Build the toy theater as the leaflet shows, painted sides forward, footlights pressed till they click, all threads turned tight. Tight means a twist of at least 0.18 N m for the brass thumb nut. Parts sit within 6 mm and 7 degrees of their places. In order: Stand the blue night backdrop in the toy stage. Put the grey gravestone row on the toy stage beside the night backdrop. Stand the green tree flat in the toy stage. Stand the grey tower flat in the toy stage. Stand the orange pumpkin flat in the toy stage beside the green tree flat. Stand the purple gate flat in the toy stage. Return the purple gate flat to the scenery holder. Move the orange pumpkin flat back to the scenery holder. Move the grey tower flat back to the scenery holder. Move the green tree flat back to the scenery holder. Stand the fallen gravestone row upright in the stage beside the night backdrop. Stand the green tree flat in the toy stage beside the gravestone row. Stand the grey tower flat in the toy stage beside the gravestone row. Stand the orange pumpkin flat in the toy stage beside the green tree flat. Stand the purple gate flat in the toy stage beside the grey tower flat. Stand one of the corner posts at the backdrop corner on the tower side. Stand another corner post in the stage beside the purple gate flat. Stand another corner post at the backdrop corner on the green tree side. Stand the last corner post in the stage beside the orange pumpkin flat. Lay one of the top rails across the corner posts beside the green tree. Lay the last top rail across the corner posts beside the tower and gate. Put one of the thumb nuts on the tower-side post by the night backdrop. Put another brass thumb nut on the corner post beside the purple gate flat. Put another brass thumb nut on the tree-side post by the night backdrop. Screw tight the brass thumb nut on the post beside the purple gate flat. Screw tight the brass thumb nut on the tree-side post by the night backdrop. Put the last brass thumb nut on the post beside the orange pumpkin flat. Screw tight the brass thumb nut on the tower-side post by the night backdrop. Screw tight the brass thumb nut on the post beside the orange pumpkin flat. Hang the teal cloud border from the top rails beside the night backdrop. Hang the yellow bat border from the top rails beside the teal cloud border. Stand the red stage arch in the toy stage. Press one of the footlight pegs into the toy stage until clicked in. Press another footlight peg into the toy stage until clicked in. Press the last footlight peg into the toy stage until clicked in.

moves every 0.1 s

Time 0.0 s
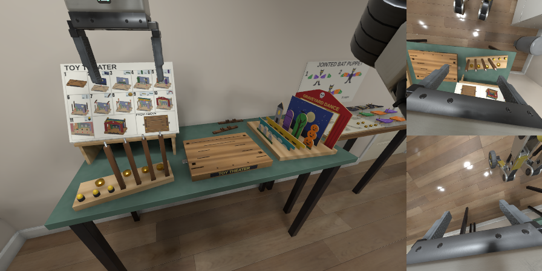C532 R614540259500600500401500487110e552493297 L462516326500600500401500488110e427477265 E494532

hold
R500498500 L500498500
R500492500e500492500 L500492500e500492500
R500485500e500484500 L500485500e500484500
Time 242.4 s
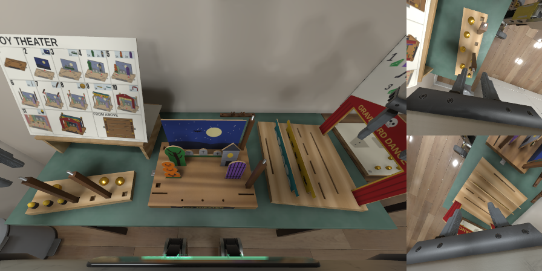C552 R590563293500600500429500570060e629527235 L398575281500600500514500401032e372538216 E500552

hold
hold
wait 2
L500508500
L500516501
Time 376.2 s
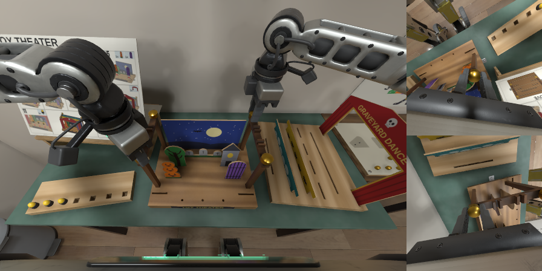C552 R536579330500600500492500400026e598531294 L461579293500600500427500569026e389523284 E500552

R500500500500519500500 L500500501500519500500
hold
hold
R500500500500500500500
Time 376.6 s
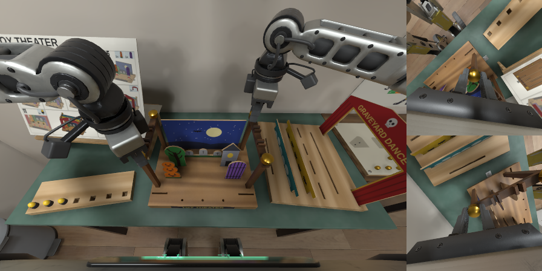C552 R536579330500600500475500403026e598531294 L461579293500600500440500580026e389523284 E500552

R500500500500498500510 L500501500500498500510
R500500500500487500508 L500501500500487500508
R500500500500473500500 L500500500500473500500
R500500500500458500500 L500500500500458500500
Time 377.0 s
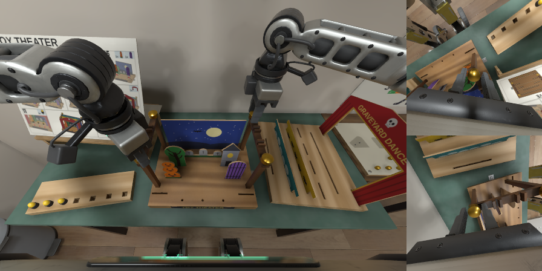C552 R536579330500600500503500400034e598531294 L461579293500600500420500561034e389523284 E500552

R500500500500447500500 L500500500500447500500e501496500
R500500500500442500500 L500500500500442500500
R500500500500441500500 L500500500500441500500
R500500500500440500500 L500500500500441500500
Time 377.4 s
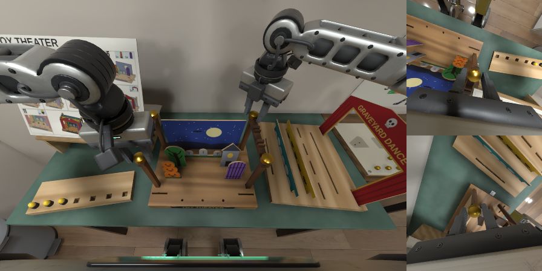C552 R536580330500600500577500436034e598531294 L461580293500600500402500480034e389523284 E500552

R500500500499440500500 L500500500500441500500e500498500
R500500500499441500500 L500500500500441500500
R500500500500441500500 L500500500500441500500
R500500500500441501500 L500500500500440500500e500498500
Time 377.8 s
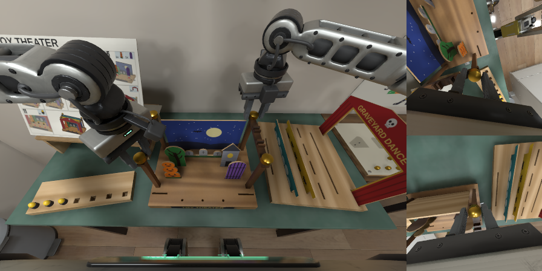C552 R535580330500600500598500519034e598531294 L461580294500600500453500412034e389523284 E500552

R500500500500441501500 L500500500500440500500
R500500501500441500500e499496501 L500500500500441500500
R500500500500441500500 L500500500500441500500e500497500
R500500500500441500500 L500500500500441500500
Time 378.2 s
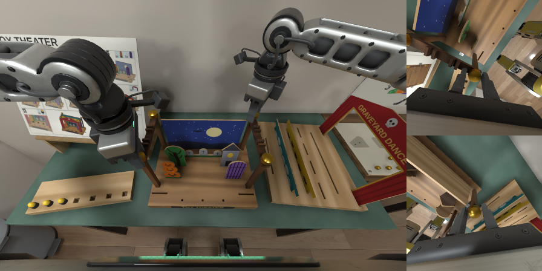C552 R536579330500600500548500588034e598530294 L461579294500600500538500408034e390522284 E500552

R500500500500441500500 L500499500500441500500
R500500500499441500500 L500500500500441499500e498498498
R500500500499441500500 L500500500500441499500
R500500500500441501500 L500500499500441500500
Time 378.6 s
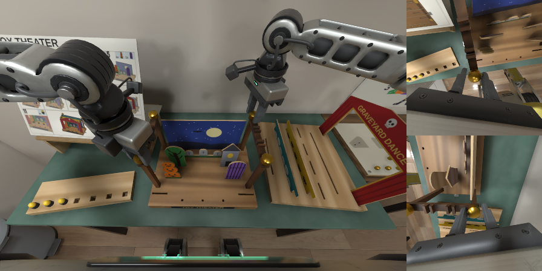C552 R536580330500600500463500593034e598530294 L461580294501600500595499470034e389521283 E500552

R500500500500441501500 L500500499500441501500
R500500500500441500500 L500500500500441500500e501496500
R500500500500443500500 L500500500500443500500
R500500500500452500500 L500500500500452500500
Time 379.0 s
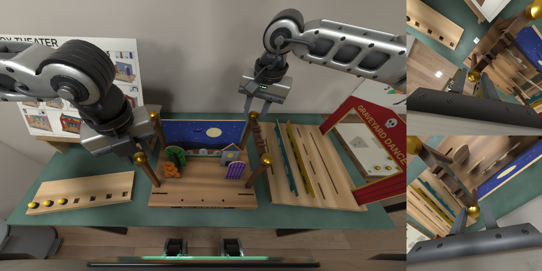C552 R536580330500600500406500534034e598530294 L461579293500600500586500552034e390520283 E500552

R500500500500466500483 L500500500500466500483
R500500500500493500500 L500500500500493500500
R500500500500520500500 L500500500500520500500
R500500500500541500500 L500500500500541500500e501499500
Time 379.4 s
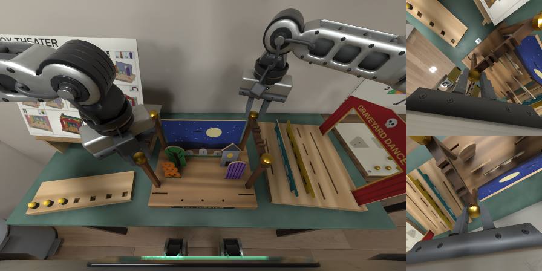C552 R536580330500600500407500536026e598530294 L461580293500600500587500550026e390520284 E500552

R500500500500553500500 L500500500500553500500
R500500500500558500500e499497501 L500500500500558500500
R500500500500559500500 L500500500500559500500e500501500
R500500500500559500500 L499500500500559500500
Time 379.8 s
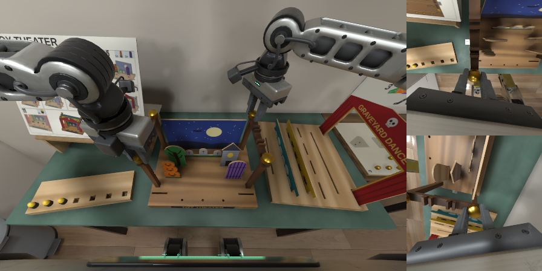C552 R536579330500600500466500594026e598529294 L461579293501600500595499467026e389520283 E500552

R500500500500559500500 L500500500500559500500
R500500500500559500500 L500500500500559501500
R500500500500559500500 L500500500501559501500e500500501
R500500500500559500500 L499500501501559500500
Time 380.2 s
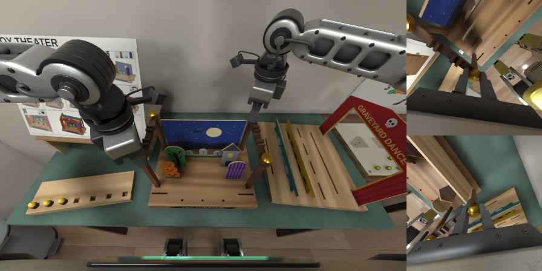C552 R536580330500600500551500586026e598530294 L461580293500600500536500407026e389522284 E500552

R499500500500559500500 L499500501500559500500
R499500501500559500500 L500500501501559500500e501498500
R500500501500559500500 L500500500501559501500
R500500500500559500500 L500500501501559500500
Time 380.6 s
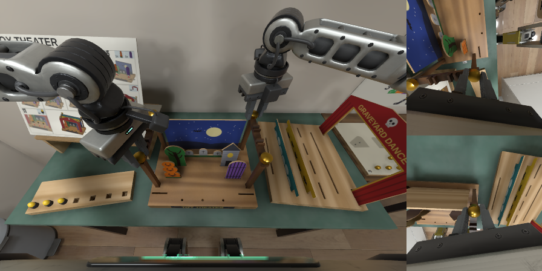C552 R536579330500600500599500517026e598530294 L461579293500600500451500413026e389521284 E500552

R500500500500559500500 L500500501501559500500
R500500500500559500500 L500500501501559500500
R500500500500559500500e500498500 L500500501500559500500e499500500
R500500501500559500500 L500500501500559500500
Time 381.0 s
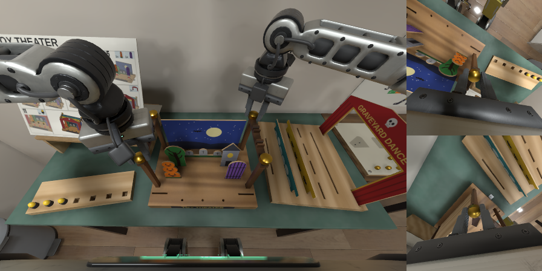C552 R536580330500600500577500436026e598531294 L461580293500600500402500481026e389523284 E500552

R500500501500558500500 L500500501501558500500
R500500500500554499500 L500500500501554500500
R499500500500548499500 L500501500500548500500e500500500
R499500500500541500500 L500501500500541500500
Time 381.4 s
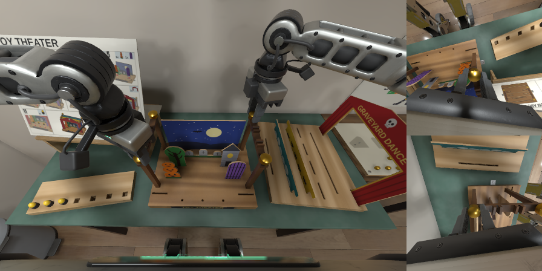C552 R535580330500600500513500401026e598532294 L461580294501600500414500552027e389524284 E500552

R500500501500536500500 L500500500500536501500
R500500500500528500500 L499500500500528501500
R500500500500521500500 L499500500500520500500
R500500500500513500500 L499500500500512500500
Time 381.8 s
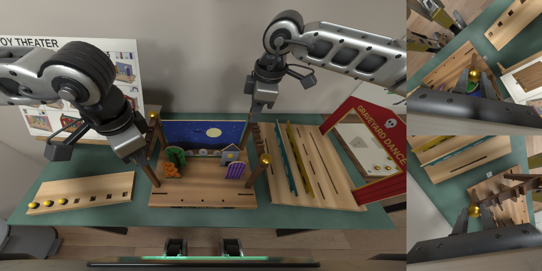C552 R535580330500600500477500403026e598532294 L461580293500600500438500579026e389524284 E500552

hold
hold
R500500500500501500510 L500500500500501500510
R500500500500501500508 L500500500500501500508
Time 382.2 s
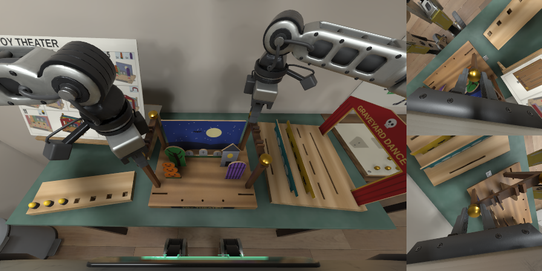C552 R536580330500600500475500403035e598532294 L461580293500600500440500580036e389524284 E500552

hold
hold
hold
hold
R500491500 L498491500500498500500
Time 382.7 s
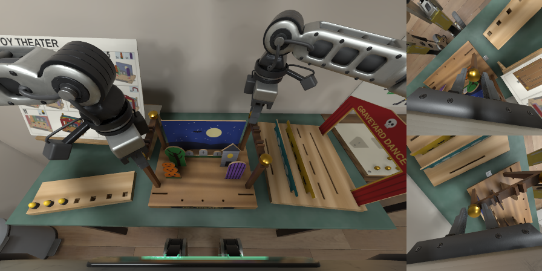C552 R536580330500600500475500403034e598532294 L461580293500600500440500580034e389524284 E500552

R501481500500499500500 L494480500500495500500
R503476500500495500500 L483472500500486500500
R508479499500489499500 L473469500500476500526
R514487497500481500500 L466472499500470500500e478489466
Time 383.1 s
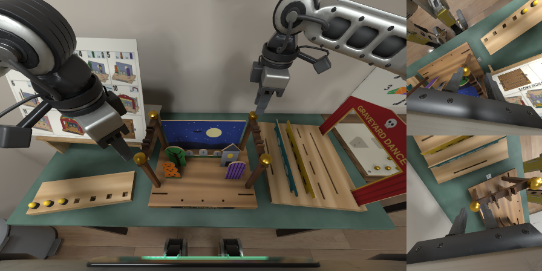C552 R538571330500600500486500401034e599528293 L452567293501600500421500562060e384520277 E500552

R520497496500475500500 L464477499500468500500e478493463
R524507496500470500500 L463482499500467500500
R525513496500468500500 L462486500499467500500
R526517496500467500500 L462489500499467501500
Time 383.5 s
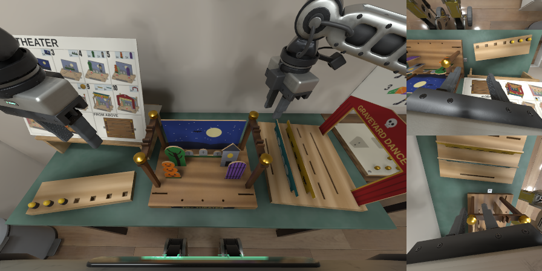C552 R548574328500600500530501405034e606529287 L436560293501600500401501517060e375519260 E500552

R526520496500467500496 L463491500500467501500
R526524496499467500500 L463493500500467500500
R526526496500467500500 L463495500500467500500
R525529496500467500500e514504482 L463499500500467501500
